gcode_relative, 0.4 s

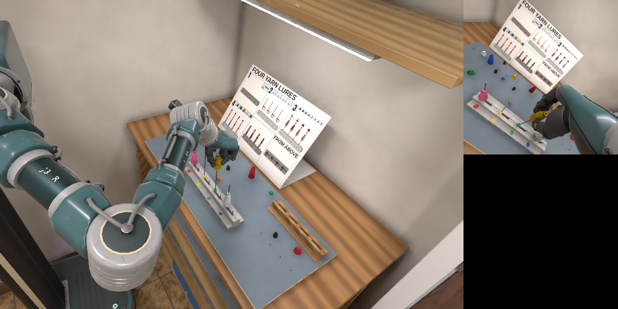R 524 -159 182, 1 1 -100, 98 22 1, 11, tips 15 30 125, 24 56 126, 7 58 125, -10 42 60, -21 40 54. Camera 239 -706 750, 39 65 -66, 89 -44 10

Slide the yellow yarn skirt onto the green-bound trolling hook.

G91 G1 X-0.1 Y-0.4 Z-7.0 A0.0 B0.0 C0.0 S0.0
